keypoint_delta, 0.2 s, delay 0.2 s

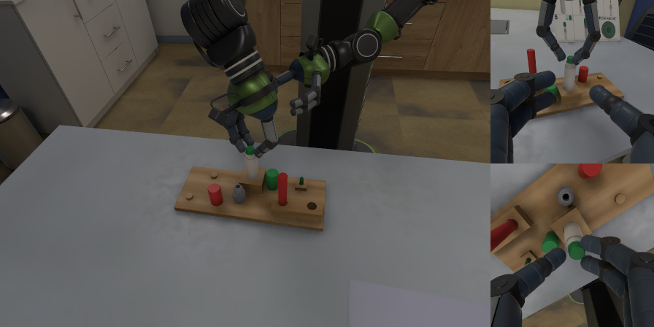R -18 397 439, -6 100 4, -75 -7 65, 14, tips 0 -15 146, 12 17 146, -12 15 146. L 53 383 554, -56 16 -81, -82 0 57, 34, tips 0 26 145, 12 -25 146, -12 -25 146. Base. Camera 520, -6 71 70, 100 8 0

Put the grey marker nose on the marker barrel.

R502500510523501511468498462t500489500i500509500m500509500 L500500500504500498496500503t500500500i500500500m500500500 B500500500
